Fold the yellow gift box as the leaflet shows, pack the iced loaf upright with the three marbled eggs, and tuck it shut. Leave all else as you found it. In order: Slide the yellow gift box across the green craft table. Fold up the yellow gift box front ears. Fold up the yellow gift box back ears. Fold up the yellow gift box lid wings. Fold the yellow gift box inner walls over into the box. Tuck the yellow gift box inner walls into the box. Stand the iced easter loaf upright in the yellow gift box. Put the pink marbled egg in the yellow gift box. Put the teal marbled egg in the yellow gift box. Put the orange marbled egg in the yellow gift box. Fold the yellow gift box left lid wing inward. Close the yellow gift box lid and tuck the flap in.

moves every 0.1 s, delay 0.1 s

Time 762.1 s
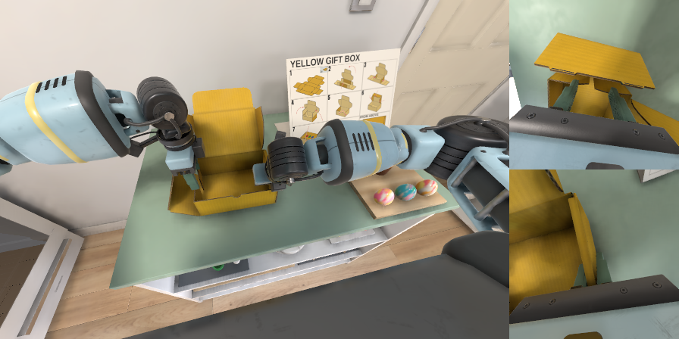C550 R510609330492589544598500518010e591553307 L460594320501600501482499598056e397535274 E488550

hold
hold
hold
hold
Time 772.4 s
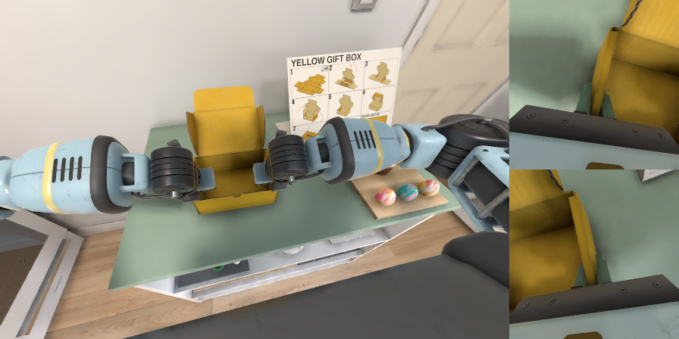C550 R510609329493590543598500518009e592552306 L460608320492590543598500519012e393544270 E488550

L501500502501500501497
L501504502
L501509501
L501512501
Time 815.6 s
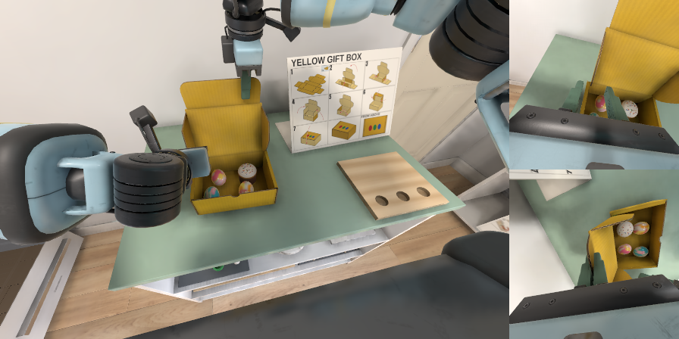C550 R493554355495595530517530406002e567504303 L461572319485559580598500518046e393525268 E488550

R497524520535500506500 L495507481487500497506e491496492
R497527518531500505500 L495509482487500497500e492500493
R497529517527500504500 L495510484488500498504e492502494
R498529514526500504500 L495510485488500498500e492502494
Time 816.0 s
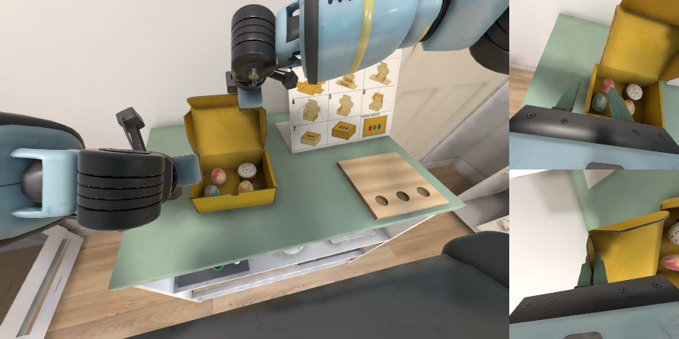C550 R491563364487567573512575435002e570506304 L459575310488573568598500518056e389524265 E488550

R499529511526500504500 L494510485488500498505e492500493
R499526508526501505500 L494510484487500498500e491501493
R500522506525501505500e485530510 L494510484487500497505
R499513503516500503500 L494510484487500497500
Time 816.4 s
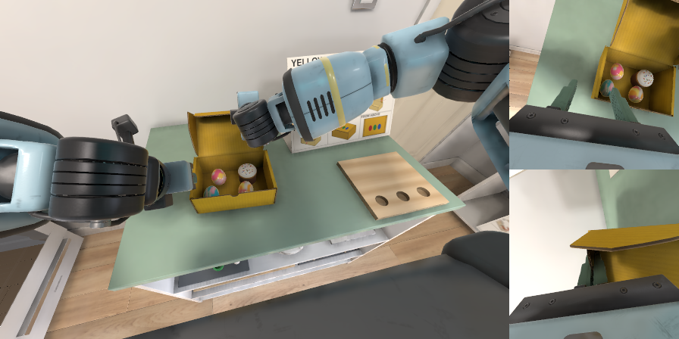C550 R490574368483531593506595469002e565519309 L456580303490584553598500518066e385526262 E488550

L493510483487500498504
L494509483486500498500
R501498499498500500500 L497510484488500498503
R501489496486500498500 L508514490496500499500
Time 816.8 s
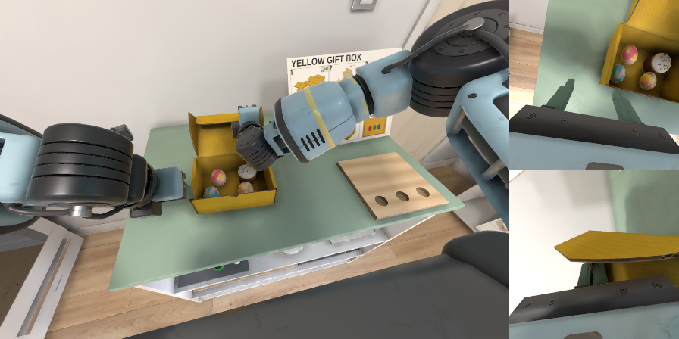C550 R490576369482523596505597478002e564520309 L454584296493594535598500518073e382528259 E488550

R502478492474500496510e521476492 L519517496504500501503
R501473490469500496507e524486494 L525519498508500502500
R501476491468500495526e516498498 L526520498509500502503
R501481494468499495500e503498499 L525518500510500501500
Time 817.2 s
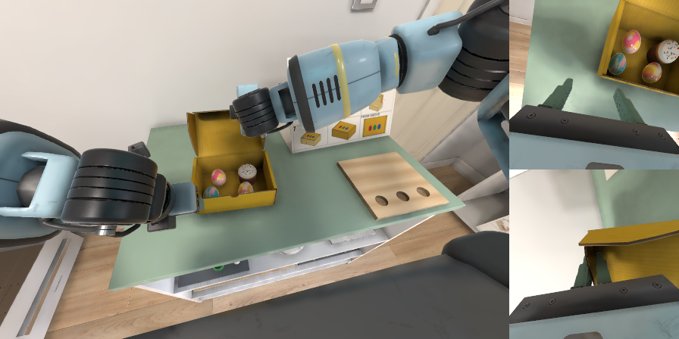C550 R491567366486558580510581443008e572513307 L462592294492591540598501518079e391532268 E488550

R499488496469499495539 L525518501510500501500
R495494495472499496500 L527516503512500502500
R492501493476499496536 L527514506513500503500
R489507489480500497500 L526511508513500503500
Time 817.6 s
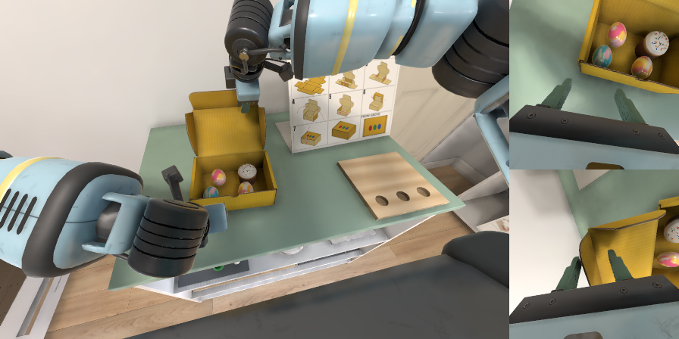C550 R490563363491588547516547413061e565513307 L473599295490583555598500518079e407538277 E488550

R486509486484500497536 L523509509513500502500e537506514
R484511484485499497500 L520507507511500501500e533497511
R485511486487500498500 L514505505508500501500e529492507
R491507491492500499500 L508502503505500501500e518494504
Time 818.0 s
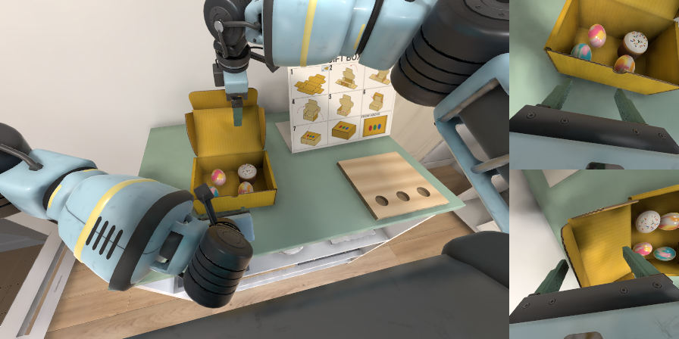C550 R484567357495597523518523404104e553517307 L483603298487572569598500519079e421538282 E488550

Le506498501
L500500500
R500500500
hold
